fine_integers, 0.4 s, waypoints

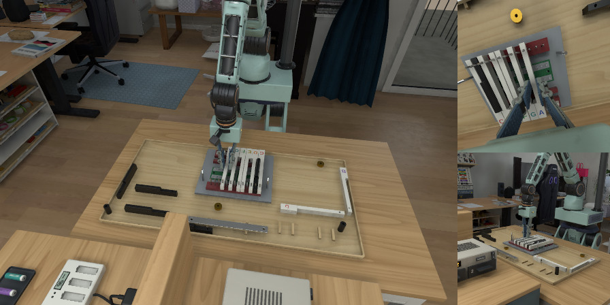R 435 -52 64, 0 1 -100, -1 -100 -1, 16. Base. Camera 1150 57 779, -73 -10 -68, -14 99 0
43486,-5187,6433,-31355,234,57,1594,0,0,0

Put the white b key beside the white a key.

43561,-3227,8423,-31356,234,58,1593,-2,1,1
